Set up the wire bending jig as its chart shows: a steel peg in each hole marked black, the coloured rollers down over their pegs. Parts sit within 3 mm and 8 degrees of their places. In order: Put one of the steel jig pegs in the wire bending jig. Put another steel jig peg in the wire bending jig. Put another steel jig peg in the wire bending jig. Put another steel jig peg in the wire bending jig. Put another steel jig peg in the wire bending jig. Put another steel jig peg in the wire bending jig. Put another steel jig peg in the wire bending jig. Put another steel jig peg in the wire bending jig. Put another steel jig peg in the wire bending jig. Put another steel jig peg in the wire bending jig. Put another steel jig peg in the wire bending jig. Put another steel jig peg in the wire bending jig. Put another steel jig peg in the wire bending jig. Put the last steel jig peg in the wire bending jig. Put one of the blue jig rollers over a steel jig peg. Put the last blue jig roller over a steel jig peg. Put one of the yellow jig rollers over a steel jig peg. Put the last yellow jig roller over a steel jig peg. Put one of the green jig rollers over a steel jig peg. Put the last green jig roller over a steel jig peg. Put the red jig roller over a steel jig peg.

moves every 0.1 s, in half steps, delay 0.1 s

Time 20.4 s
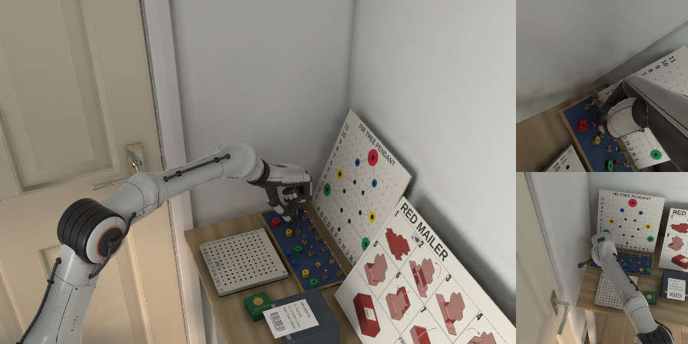C537 R517782568523597489569492572000t521554677i523576679m509563591r486559582l469559574e420703467

R499488498
R500480498
R500474498
R491472494
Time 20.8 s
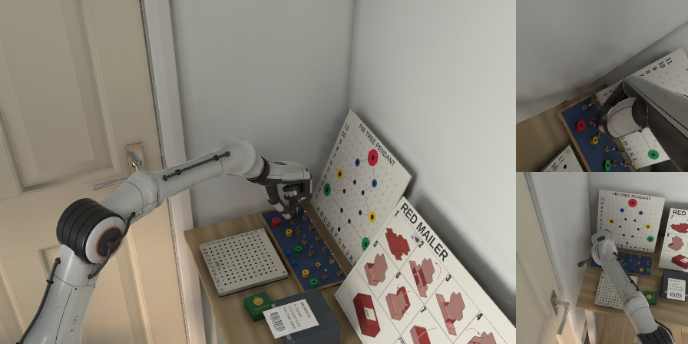C537 R516778568523597489569491572000t521554677i523576679m509564591r485560582l469559574e419702467

R476472488500498500500
R456478477500494500500
R436490466500492500500
R421496460500492500500
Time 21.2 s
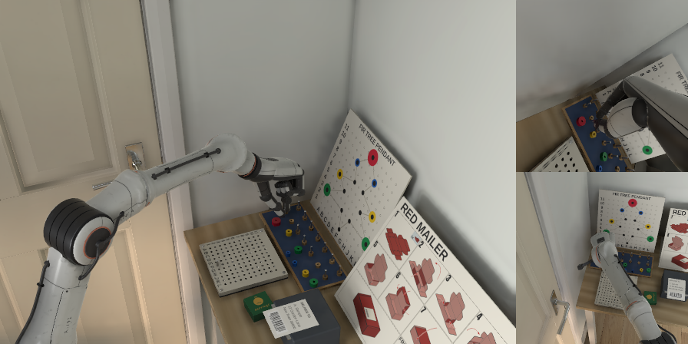C537 R505775562524597491566491575000t521554677i523576679m509564591r485560582l469559574e413697460

R414498456500492502500
R414498454500492502500
R414500454498492501500
R412500456497492503500
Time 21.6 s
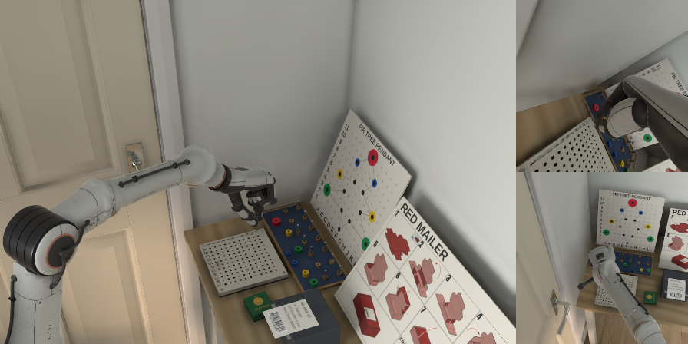C537 R486775553526596492561490579000t521554677i523576679m509564591r485560582l469559574e401690446

R412498454497490503500
R422502458499492504500
R436510466499494504500
R458518477497496503500
